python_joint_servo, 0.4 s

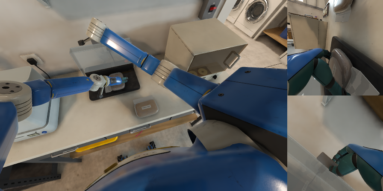R joints 56 12 -30 73 -4 -71 49, 776 -32 302, 40 -5 -92, 91 -10 40, 10, tips 15 37 124, 21 61 125, 5 62 125. L joints 72 25 -106 66 -19 0 57, 656 -39 47, 62 -7 -78, 12 99 1, 96, tips 15 23 117, 21 -117 118, 4 -117 119. Torso joints 813. Camera 119 -26 688, 48 -20 -85, -38 -93 0
right.servo_j([0.984, 0.213, -0.531, 1.279, -0.072, -1.238, 0.860])
right.gripper.move(0.010)
right.move_thumb(0.015, 0.037, 0.124)
right.move_index(0.021, 0.061, 0.125)
right.move_middle(0.005, 0.062, 0.125)
left.servo_j([1.265, 0.443, -1.858, 1.144, -0.339, 0.008, 0.998])
left.gripper.move(0.096)
left.move_thumb(0.015, 0.023, 0.117)
left.move_index(0.021, -0.117, 0.118)
left.move_middle(0.004, -0.117, 0.119)
torso.move(0.813)

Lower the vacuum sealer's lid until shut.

right.servo_j([0.983, 0.211, -0.532, 1.281, -0.075, -1.240, 0.862])
right.gripper.move(0.000)
right.move_thumb(0.016, 0.047, 0.121)
right.move_index(0.021, 0.054, 0.123)
right.move_middle(0.005, 0.059, 0.124)
left.servo_j([1.273, 0.451, -1.862, 1.156, -0.336, 0.005, 1.001])
